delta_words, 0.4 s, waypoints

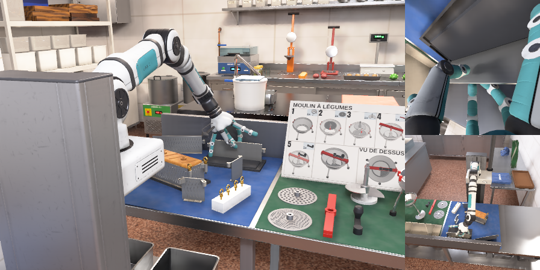R 129 476 1454, 53 85 2, 27 -19 94, 26, tips 0 -21 146, 112 -37 129, 12 17 147, -12 17 146, -111 -36 131. Base. Camera 552, -1 29 96, 100 2 0

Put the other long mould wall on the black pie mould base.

R left 42 up 29 away 18 tipnear 1 ccw 2 open 1t500500500i500500500m500500500r500500500l497499497
